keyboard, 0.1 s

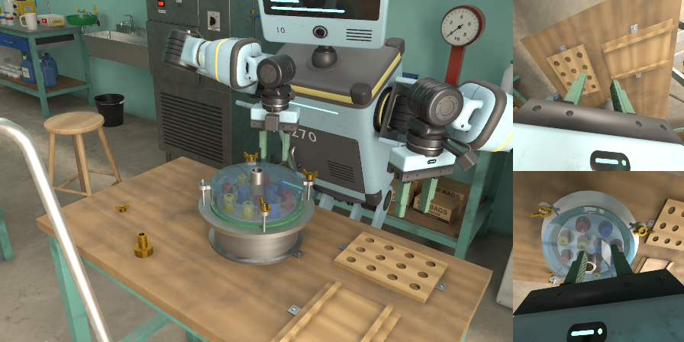R 51 448 1030, 1 100 0, 97 -1 -25, 44. L 302 429 740, -1 100 0, -94 -1 -35, 46. Base. Camera 1522, 1 43 90, 100 -1 0

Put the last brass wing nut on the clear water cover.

R> a23 w5 q4
